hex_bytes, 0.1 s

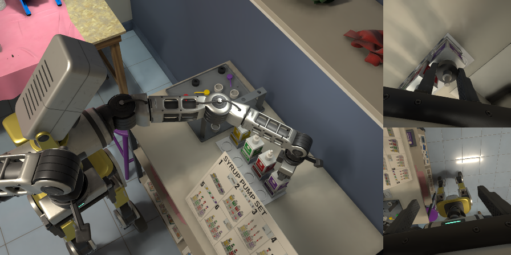R -191 716 234, 0 100 0, -79 0 -62, 110. L 382 1144 537, 0 100 0, -51 0 -86, 36. Base. Camera 1302, 3 84 54, 100 -4 0

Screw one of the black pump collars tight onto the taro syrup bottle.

8008008008008008000008008008008077FAAB6C35800800800
